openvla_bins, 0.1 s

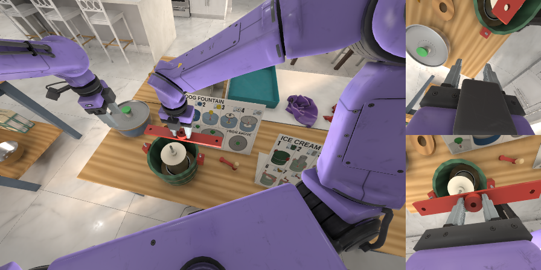R -75 -9 487, 1 53 85, 98 18 -12, 40. L -321 -64 490, 0 54 84, 15 83 -53, 52. Base. Head -16 58. Camera 739, 0 -54 -84

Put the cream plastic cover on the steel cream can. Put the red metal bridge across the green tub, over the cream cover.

116 138 131 128 128 128 80 128 128 128 128 128 128 142 128 128 128 128 128
